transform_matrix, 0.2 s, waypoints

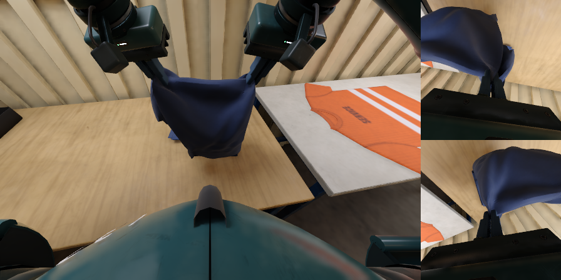R 422 -98 1146, 43 18 -88, -6 98 17, 4. L 420 110 1145, 43 -17 -88, 8 98 -15, 5. Base. Head 0 48. Camera 108 -1 1287, 67 0 -74, 0 -100 0
right matrix: -0.899 -0.063 0.433 0.422 0.019 0.983 0.183 -0.098 -0.437 0.173 -0.883 1.146; gripper: 0.004
left matrix: -0.898 0.084 0.433 0.420 0.009 0.985 -0.173 0.110 -0.441 -0.151 -0.885 1.145; gripper: 0.005
base: 0.000 0.000 0.000
head: -0.002 0.839

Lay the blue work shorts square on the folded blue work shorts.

right matrix: -0.910 -0.041 0.412 0.408 0.035 0.984 0.176 -0.087 -0.413 0.175 -0.894 1.134; gripper: 0.005
left matrix: -0.905 0.099 0.414 0.409 0.025 0.983 -0.180 0.121 -0.425 -0.153 -0.892 1.134; gripper: 0.000
